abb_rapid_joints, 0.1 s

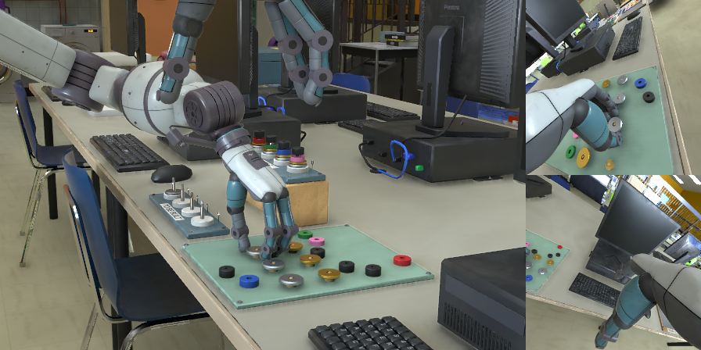R joints 83 90 -39 129 75 -72 41, 585 -420 342, 0 0 -100, 100 0 0, 119, tips 21 -14 152, 30 130 154, 6 130 155. L joints 84 40 -73 107 53 -55 16, 688 16 21, 0 1 -100, -65 76 0, 35, tips 21 -30 154, 34 -85 155, 9 -85 155. Torso joints 407. Base. Camera 459 -1159 428, 19 95 -23, 98 -20 1
T_ROB_R: MoveAbsJ [82.5,90.0,-39.3,128.8,74.9,-72.1,41.3], vmax, fine, tool0;
T_ROB_R: g_MoveTo 119.0;
T_ROB_R: Set_thumb [21.3,-13.6,151.9];
T_ROB_R: Set_index [29.9,129.6,153.6];
T_ROB_R: Set_middle [5.7,130.2,154.5];
T_ROB_L: MoveAbsJ [84.1,40.3,-73.2,107.4,52.8,-55.1,15.9], vmax, fine, tool0;
T_ROB_L: g_MoveTo 34.8;
T_ROB_L: Set_thumb [21.3,-29.6,153.7];
T_ROB_L: Set_index [33.7,-84.7,154.9];
T_ROB_L: Set_middle [9.1,-84.9,154.5];
Set_torso [406.7];
Set_base [0.0,0.0,0.0];

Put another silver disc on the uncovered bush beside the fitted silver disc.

T_ROB_R: MoveAbsJ [82.6,89.9,-39.3,128.8,74.8,-72.1,41.2], vmax, fine, tool0;
T_ROB_L: MoveAbsJ [84.0,40.3,-73.3,107.3,52.6,-55.0,15.9], vmax, fine, tool0;
T_ROB_L: g_MoveTo 17.4;
T_ROB_L: Set_thumb [21.3,-35.6,153.7];
T_ROB_L: Set_index [33.7,-78.7,154.9];
T_ROB_L: Set_middle [9.1,-79.9,154.5];
Set_base [0.0,0.2,0.0];
